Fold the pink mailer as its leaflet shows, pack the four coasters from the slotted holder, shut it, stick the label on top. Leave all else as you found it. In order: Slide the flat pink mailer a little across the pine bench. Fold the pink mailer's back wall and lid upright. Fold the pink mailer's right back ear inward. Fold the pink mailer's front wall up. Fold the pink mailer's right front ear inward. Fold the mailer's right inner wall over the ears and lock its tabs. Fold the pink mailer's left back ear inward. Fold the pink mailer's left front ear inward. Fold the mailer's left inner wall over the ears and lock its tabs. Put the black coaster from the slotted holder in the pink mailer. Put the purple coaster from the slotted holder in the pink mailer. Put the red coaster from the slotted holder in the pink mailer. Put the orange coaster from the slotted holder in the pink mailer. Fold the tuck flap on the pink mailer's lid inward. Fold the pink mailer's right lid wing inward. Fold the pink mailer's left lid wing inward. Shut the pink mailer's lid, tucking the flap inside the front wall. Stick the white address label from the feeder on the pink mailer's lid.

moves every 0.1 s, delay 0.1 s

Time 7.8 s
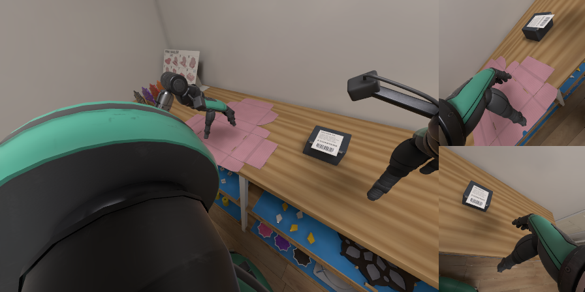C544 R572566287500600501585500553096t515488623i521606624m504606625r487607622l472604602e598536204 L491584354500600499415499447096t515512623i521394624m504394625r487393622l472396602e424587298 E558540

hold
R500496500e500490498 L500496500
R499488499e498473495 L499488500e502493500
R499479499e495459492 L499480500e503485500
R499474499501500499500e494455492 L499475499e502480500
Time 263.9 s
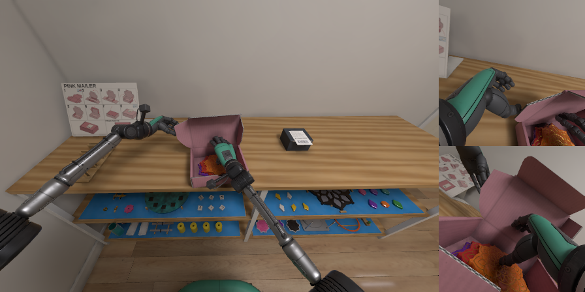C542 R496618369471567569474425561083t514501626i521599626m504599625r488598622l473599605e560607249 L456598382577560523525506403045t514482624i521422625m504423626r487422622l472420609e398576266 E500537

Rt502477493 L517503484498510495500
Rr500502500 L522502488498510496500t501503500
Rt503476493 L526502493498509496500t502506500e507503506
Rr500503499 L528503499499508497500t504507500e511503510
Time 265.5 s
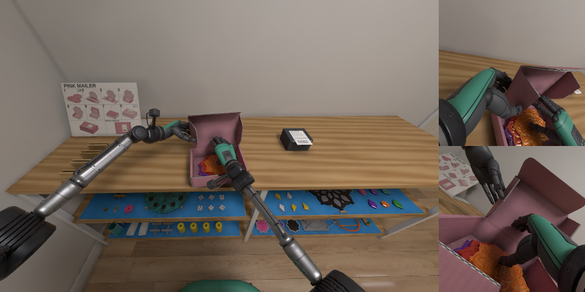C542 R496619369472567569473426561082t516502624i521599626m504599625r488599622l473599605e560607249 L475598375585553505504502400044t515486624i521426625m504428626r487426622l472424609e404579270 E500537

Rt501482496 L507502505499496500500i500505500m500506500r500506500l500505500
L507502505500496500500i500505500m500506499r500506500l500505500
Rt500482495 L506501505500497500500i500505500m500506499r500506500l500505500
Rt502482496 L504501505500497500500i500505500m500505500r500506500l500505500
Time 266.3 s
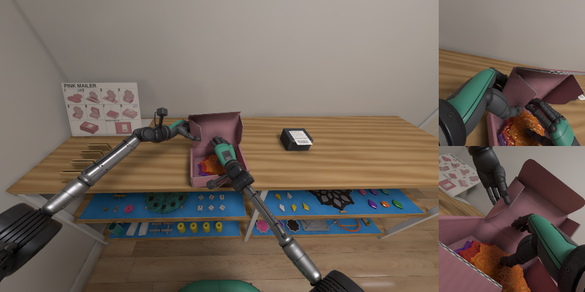C542 R496618369472567569474426562082t514502624i521599626m504599625r488599622l473599605e560607249 L479599378584553511512502401033t514487624i521438625m504440625r487440622l472436609e406579271 E500537

Rt502482496 L501501504i500505500m500505500r500506499l500505500
Rt503482496 Li500505500m500505500r500506499l500505500
Li500505500m500505500r500501499l500505500
Li500506500m499500500l500505500
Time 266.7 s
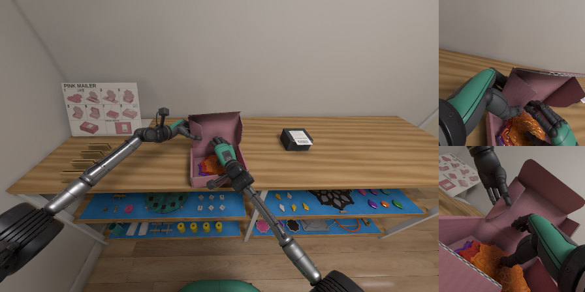C542 R496618369472567569474426562083t515501624i521599626m504599625r488599622l473599605e560607249 L479599379584553513513502401029t514488624i521444626m504445626r487446622l472442609e406579272 E500537

Lt501489500i500502499m500501499r501501500l500506500
Lt502476496i500507496m500504497r501502499
Rt504482496 Lt504465492i499513493m501508496r501503499
Lt503466490i499516492m501510495r501505498l501503499
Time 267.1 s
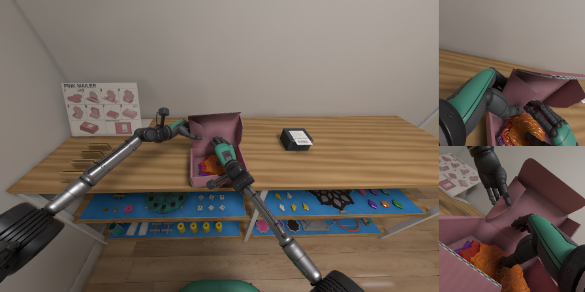C542 R496618369472567569474426562083t515501624i521599626m504599625r488599622l473599605e560607249 L479599379584553513513502401015t515478624i521448624m504447625r488447621l472448610e406579272 E500537

Lt502475492i499515493m500510496r500502499l502504499
Rt504482496 Lt501481494i499513496m500509497l501502499
Lt501491497i499507497m500505498r500499500l501500500
L498501499499501500500t501500500i501499500m501499500l500499500
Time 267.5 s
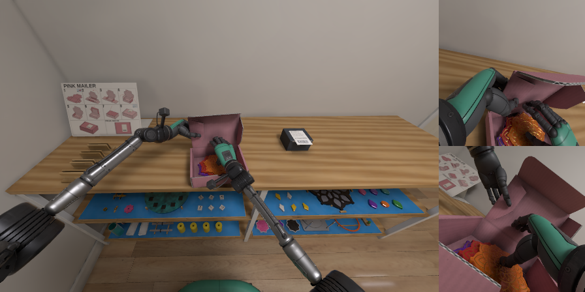C542 R496618369472567569474426562083t515501624i521599626m504599625r488599622l473599605e560607249 L479599379584553513513502401003t515469623i522451624m504450624r488449620l472450609e406579271 E500537

L497501497499502500500t500500499i498496500m501497499r500498500l499498500
L495501496500503500500t500501499i499497499m500497499r500498500l500498500
L493501495500504500500t500501499i500498499m500498499r500497500l499498500
L491501494499504500500t500502499i500498499m500497499r500496500l500496500
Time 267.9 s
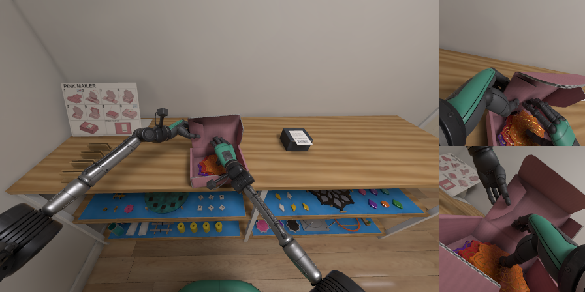C542 R496618369472567569474426562083t516501624i521599626m504599625r488599622l473599605e560607249 L478599377584553510510502401012t515473622i521446624m505446624r488446621l472447609e405579270 E500537

L489501494499504500500t500510501i500484501m500489500r500484500l500482500
Rt503483496 L488502494t500518501i500481500m500476499r500475500l500476499
Rr499501500 L485502496t501525501i500475499m500470498r500473499l499477500
Rt502483496 L485501497t500521500i499480500m500477499r500485500l500484500
